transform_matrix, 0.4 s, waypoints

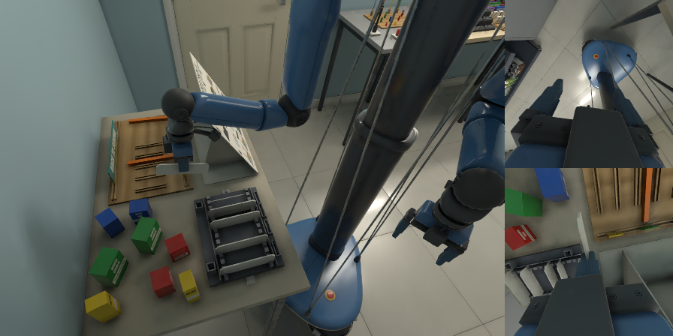R 359 -387 149, 5 -9 -99, -57 -82 5, 2. L 151 223 153, 0 0 -100, 0 -100 0, 94. Base. Camera 645 98 762, -51 -41 -76, -65 76 3
right matrix: 0.820 -0.569 0.053 0.359 -0.564 -0.821 -0.093 -0.387 0.097 0.046 -0.994 0.149; gripper: 0.002
left matrix: 1.000 -0.003 -0.001 0.151 -0.003 -1.000 0.001 0.223 -0.001 -0.001 -1.000 0.153; gripper: 0.094
base: 0.000 0.000 0.000

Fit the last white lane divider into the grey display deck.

right matrix: 0.831 -0.549 -0.087 0.298 -0.547 -0.836 0.050 -0.299 -0.100 0.006 -0.995 0.093; gripper: 0.000
left matrix: 1.000 -0.003 0.000 0.150 -0.003 -1.000 0.001 0.223 0.000 -0.001 -1.000 0.153
